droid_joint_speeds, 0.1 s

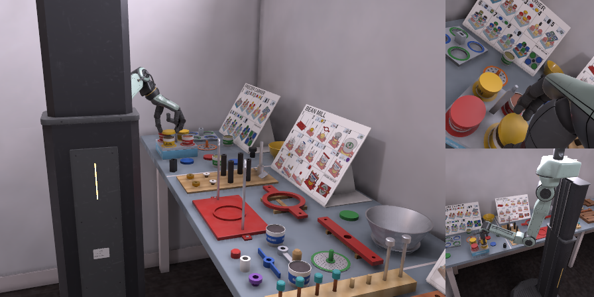R joints 31 4 103 -32 -87 57, 442 -331 129, 0 0 -100, -3 -100 0, 52, tips 20 20 149, 31 91 150, 8 91 150, -13 50 72. Torso joints 786. Base. Camera -1373 18 600, 91 -30 -29, -31 -95 2

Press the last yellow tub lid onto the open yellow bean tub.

[0.00, -0.01, -0.16, -0.01, 0.15, 0.09, 0.68, 0.000, 0.000, 0.000, 0.000, 0.000, 0.000, 0.000, 0.000, 0.000, 0.000, 0.000, 0.000, 0.000, 0.000, 0.000, 0.00]
